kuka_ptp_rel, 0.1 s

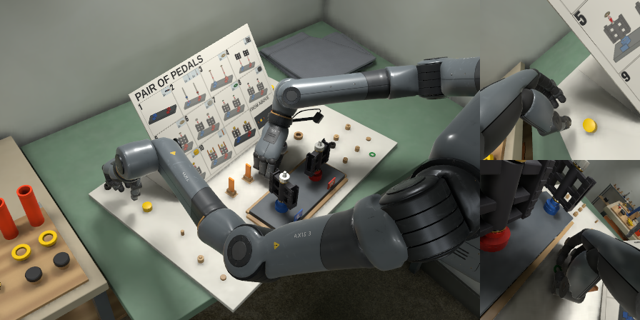R joints 43 34 -53 78 89 -65 -66, 548 -64 12, -1 0 -100, -17 99 0, 4, tips 17 30 108, 25 57 110, 6 44 75, -13 40 67. L joints 42 28 -29 59 36 -52 12, 742 255 71, 0 0 -100, -99 16 0, 26, tips 17 -25 124, 25 -68 125, 6 -67 124, -13 -40 67. Torso joints 719. Base. Camera -31 740 1045, 46 -54 -71, -76 -66 0

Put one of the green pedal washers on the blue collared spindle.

R: PTP_REL {A1 0.03, A2 0.23, A3 0.08, A4 0.51, A5 -0.04, A6 -0.12, A7 0.38}
R: GRIP(0.3)
R: SET_thumb({thumb_x 0.0, thumb_y 1.3, thumb_z -0.6})
R: SET_index({index_x 0.0, index_y -1.6, index_z -0.7})
R: SET_middle({middle_x 0.0, middle_y 0.0, middle_z -1.0})
R: SET_ring({ring_x 0.0, ring_y 0.0, ring_z -1.0})
L: PTP_REL {A1 -0.07, A2 0.05, A3 0.03, A4 0.13, A5 -0.01, A6 -0.03, A7 0.02}
